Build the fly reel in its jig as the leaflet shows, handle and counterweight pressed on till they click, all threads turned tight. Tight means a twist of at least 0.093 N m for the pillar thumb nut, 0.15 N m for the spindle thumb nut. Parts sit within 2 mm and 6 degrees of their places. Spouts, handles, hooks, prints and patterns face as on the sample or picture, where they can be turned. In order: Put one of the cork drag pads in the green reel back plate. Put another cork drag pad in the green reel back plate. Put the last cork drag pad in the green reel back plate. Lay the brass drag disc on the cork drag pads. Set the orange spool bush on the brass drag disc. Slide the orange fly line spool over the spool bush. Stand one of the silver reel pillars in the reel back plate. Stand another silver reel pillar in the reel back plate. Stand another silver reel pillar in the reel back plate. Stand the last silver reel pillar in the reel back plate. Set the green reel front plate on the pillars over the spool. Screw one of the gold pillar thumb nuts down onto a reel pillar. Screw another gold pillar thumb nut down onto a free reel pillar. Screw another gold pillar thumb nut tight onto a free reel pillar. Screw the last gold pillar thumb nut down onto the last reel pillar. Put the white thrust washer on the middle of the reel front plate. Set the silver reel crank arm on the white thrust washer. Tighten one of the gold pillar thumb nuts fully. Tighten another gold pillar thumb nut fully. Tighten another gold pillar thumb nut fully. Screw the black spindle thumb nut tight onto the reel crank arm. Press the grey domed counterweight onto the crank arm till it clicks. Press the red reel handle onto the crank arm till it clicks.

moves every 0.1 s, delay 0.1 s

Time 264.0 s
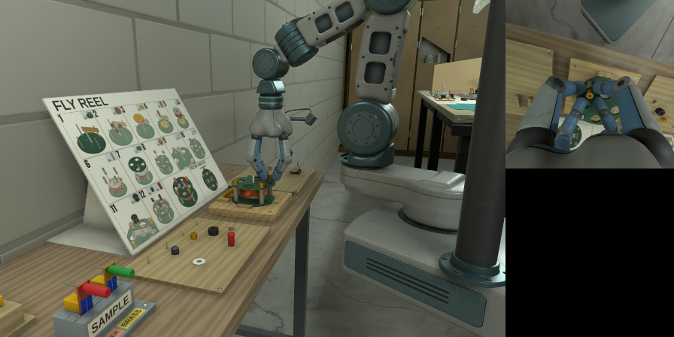C515 R511562477500600500436500423024t500478657i521500657m500521658r479500657e569463449

R500500500500443500500
R500500500500444500500
R500500500500444500500
R500500500500445500500
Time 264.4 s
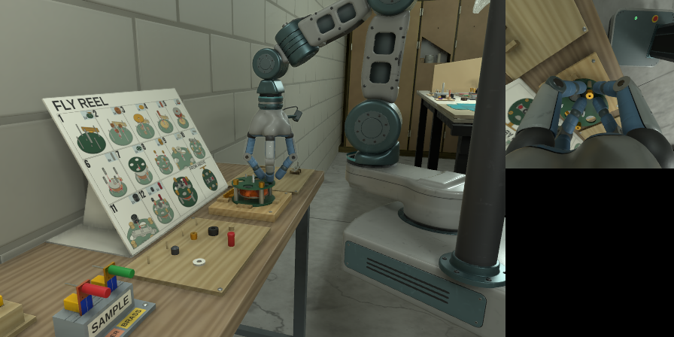C515 R511562477500600500514500401024t500478657i521500657m500521658r479500657e570463454

R501500500500451500500
R500500500500461500500
R500500500500478500500
R500500500500492500500
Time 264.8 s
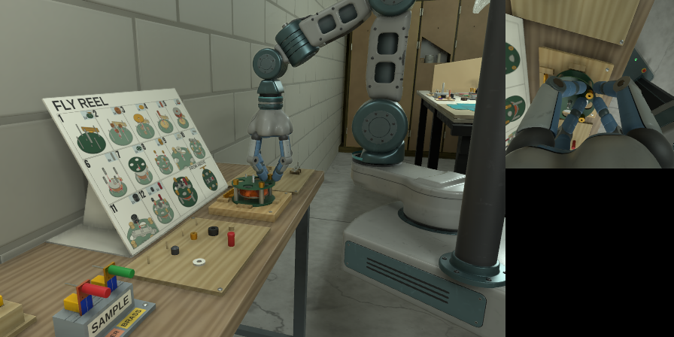C515 R511562477500600500571500429024t500478657i521500657m500521658r479500657e571463457

hold
hold
Rt500504500i496500500m500495500r504500500
hold
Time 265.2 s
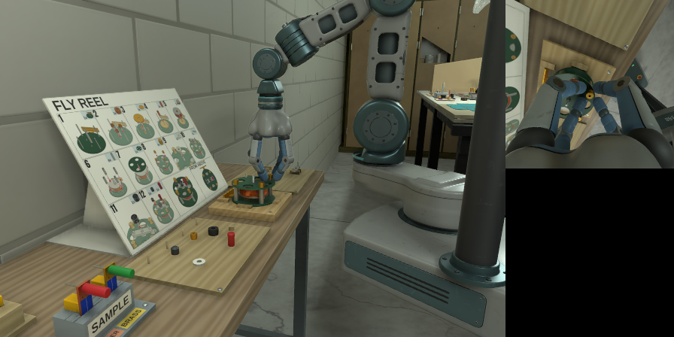C515 R511562477500600500573500431022t500479657i521500657m500520658r479500657e571463457

Rt500504501m500495500
Rt500504500i496500500m500495499r504500500
Rt500505500i496500500m500495500r504500500
Rt500506500i496500501m500495500r504500501
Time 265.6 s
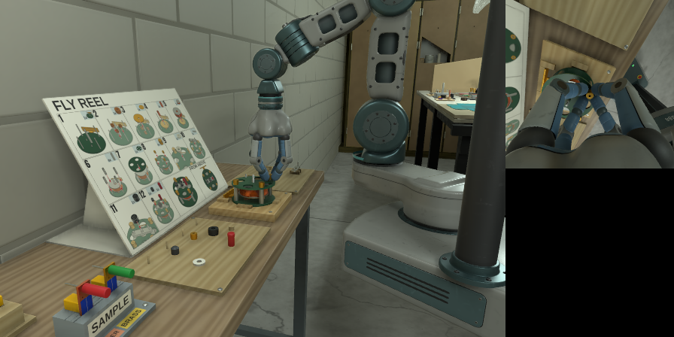C515 R511562477500600500573500431011t500484658i516500657m500515657r484500657e571463457

Rt500501500i496500500m500501500r504500500
Rt500499499i501500500m500501499r505500500
Rt500505497i494500497m500492496r505500497
Rt500509496i489500494m500486494r510500494
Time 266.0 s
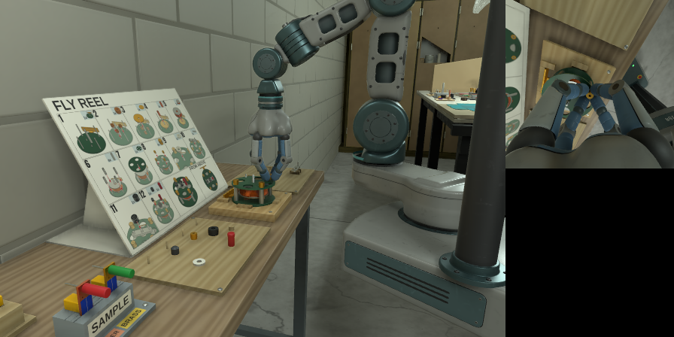C515 R511562477500600500573500431011t500485657i515500658m500515657r486500658e571463457

R501500500500502500500i488500494
R500500500500512500500
R500500500500525500500
R500500500500539500500t500508496i489500494m500488494r510500495e498500491
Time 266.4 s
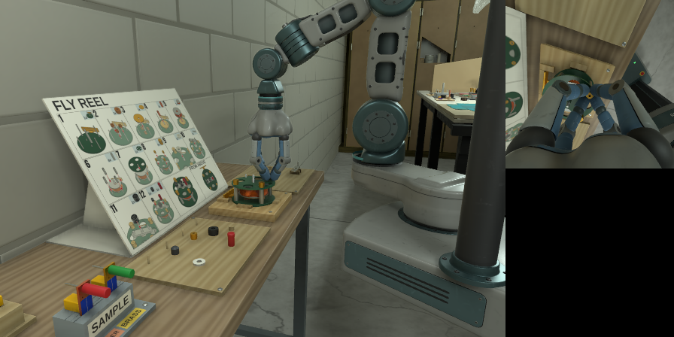C515 R511562477500600500559500419008t500486657i514500657m500513658r487500657e571463456

R500500500500549500500t500509496i487500494m500487493r512500494
R500500500500554500500t500510495i486500493m500485492r513500493
R500500500500555500500i485500492m500484491r514500492
R500500500500555500500t500511495
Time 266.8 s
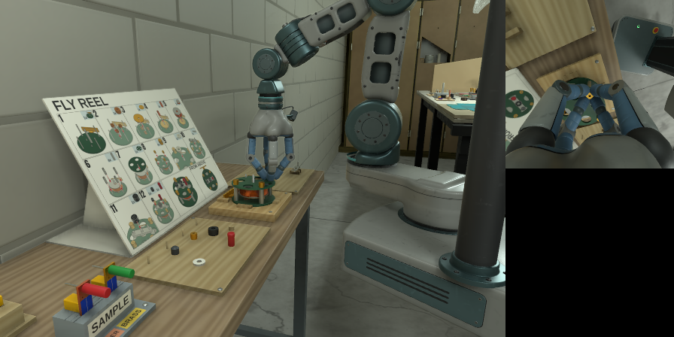C515 R511562477500600500488500401007t500486657i514500657m500513658r487500657e570463452

R500500500500555500500
R500500500500555500500t500510495
R500500500500555500500
R500500500500555499500
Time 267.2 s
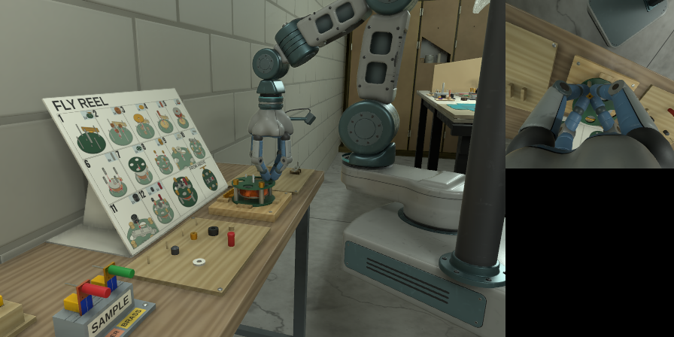C515 R511562477499600500420500440007t500487658i514500657m500513658r487500657e568464447

R500500500500554499500
R500500500500554500500e492500485
R501500500500555500500
R500500499500555500500
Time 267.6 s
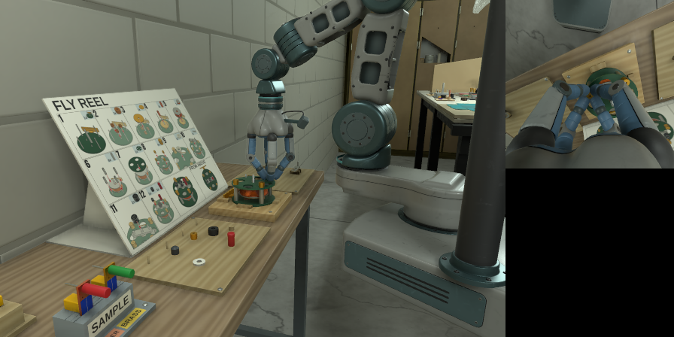C515 R511562477500600500401500516007t500487657i514500657m500513658r487500657e564464442

R500500500500555500500
R500500500500555500500
R500500499500555500500
R500500500500554500500
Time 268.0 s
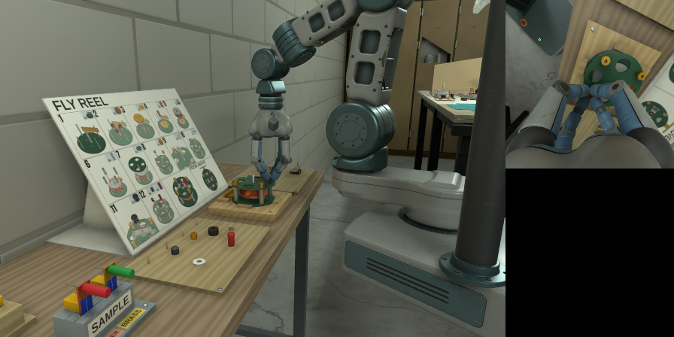C515 R511562477500600500443500582007t500487657i514500657m500513658r487500657e561464437

R500500500500554500500
R500500500500555500500
R500500500500555500500
R500500500500555500500i486499492r513499493
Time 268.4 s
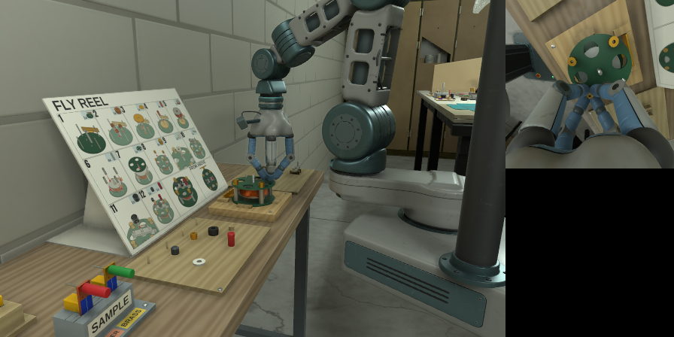C515 R511562477500600500520500598007t500487657i514500657m500513657r487500657e557463433

R500500500500555500500i486499492r513499493
R500499500500554500500i486499492r513499493
R500499500500554500500i486499492r513499493
R500500500500555500500i486499492r513499493
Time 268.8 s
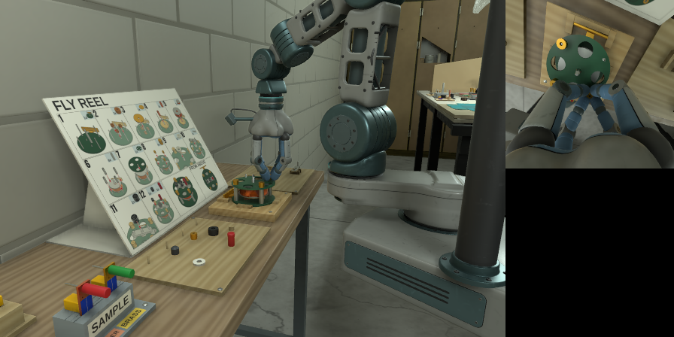C515 R511562477500600500584500554007t500487657i514500657m500513657r487500657e554463430

R500499500500555500500i486499492r513499493
R500499500500555499500i486499492r513499493
R500500500500553499500i486498492r513498493
R500500500501547500500i486498492r513498493
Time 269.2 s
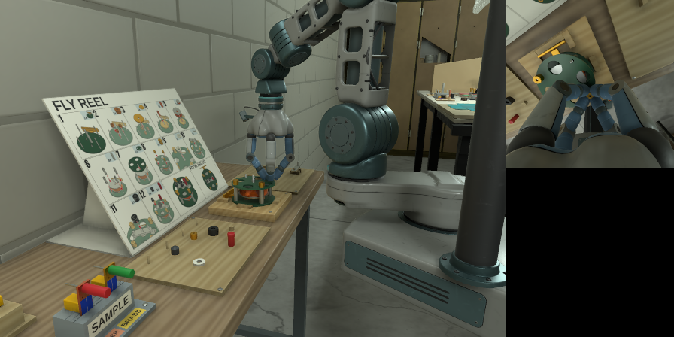C515 R511562477500600499597500478007t500487657i514500657m500513658r487500657e551463427

R500499500501538500500i486498492m500483491r513498493
R500499500500522500500i486498492r513498493
Ri486498492r513498493
R500500500500501500500i486498492r513498493
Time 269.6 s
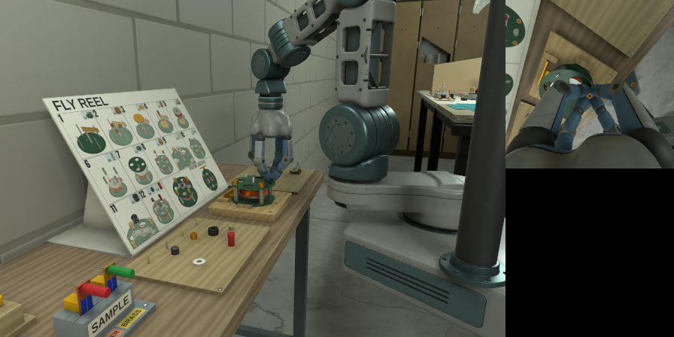C515 R511562477500600500583500445007t500487657i514500657m500513658r487500657e550463426

Ri486498492r513498493
Ri486498492r513498493
R500499500500499500500t500507496i489499494m500487493r510499494
R500499500500496500500t500503499i496500498m500496498r503500498
R500499500500491500500t500499500i501500500m500501500r499500500
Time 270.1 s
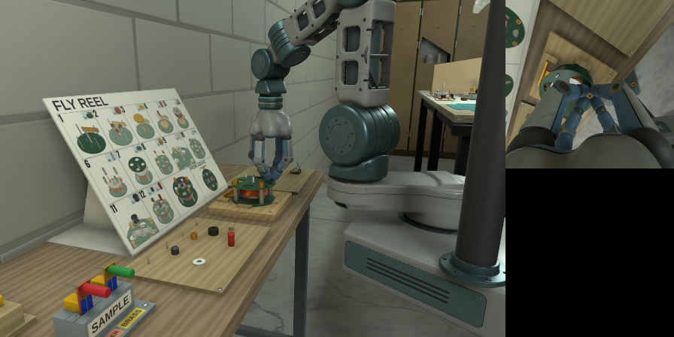C515 R511562477500600500584500446008t500486657i514500657m500513658r487500657e550463426

R500499500500483500500t500497500i503500500m500503500r497500500
R500499500500473500500t500495500i505500500m500505500r495500500
R500499500500461500500t500493499i507500499m500508499r493500500
R501500500500452500500t500495500i505500500
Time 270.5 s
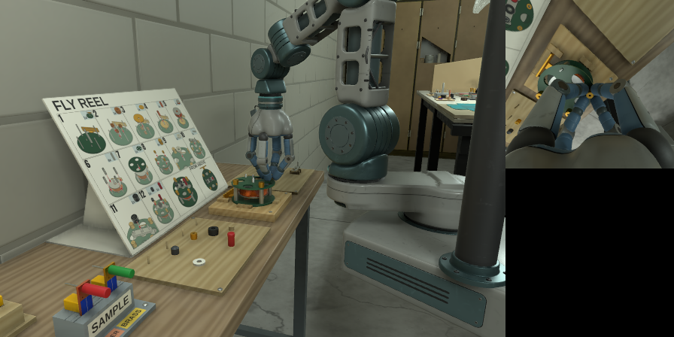C515 R511562477500600500597500474016t500482658i518500657m500517658r483500657e551463427

R501501500500447500500m500504500r497500500
R500500500500446500500m500501500
R500500500499446500500
R500500500499446500500
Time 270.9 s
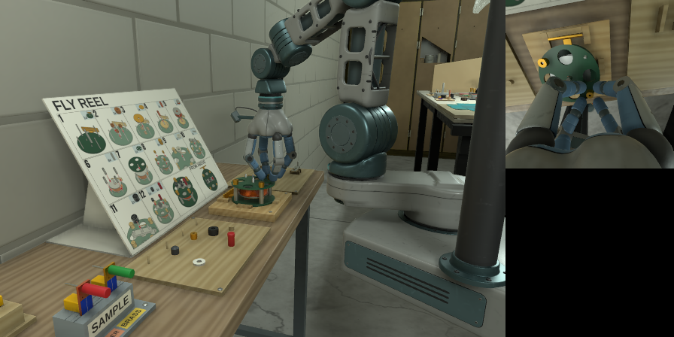C515 R511562477500600500588500548025t500478658i522500657m500522657r479500657e554463429

R500500501500446500500
R500500500500446500500
R500500500500446500500
R500500500500446500500
